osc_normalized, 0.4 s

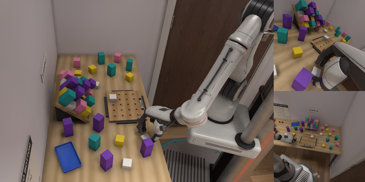R 376 234 44, 15 9 -98, 70 -71 4, 46, tips 21 33 176, 34 100 178, 9 100 178, -14 57 94, -30 55 84. Base. Camera 381 932 892, 8 -75 -66, -97 -20 12

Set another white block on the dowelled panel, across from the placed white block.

[0.001, 0.003, -0.092, 0.000, 0.000, 0.000, 0.47, 0.000, 0.027, -0.002, 0.000, -0.032, 0.000, 0.000, -0.027, 0.000, 0.000, 0.000, 0.000, 0.000, 0.000, 0.000, 0.000, 0.000, 0.000]
